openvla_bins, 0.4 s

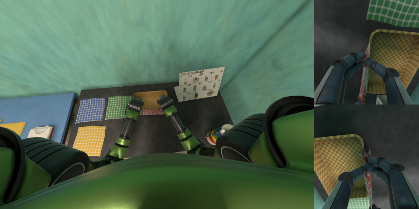R 47 28 889, 0 44 90, 10 90 -43, 0, tips 0 8 140, 12 12 144, -12 10 144. L -141 46 880, 0 44 90, -10 -89 44, 0, tips 0 2 143, 12 -11 145, -12 -10 145. Base. Camera 962, 0 -43 -90

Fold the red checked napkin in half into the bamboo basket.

126 116 154 128 128 128 0 128 128 128 128 128 128 128 128 128 126 115 154 128 128 128 0 128 128 128 128 128 128 128 128 128 128 128 128
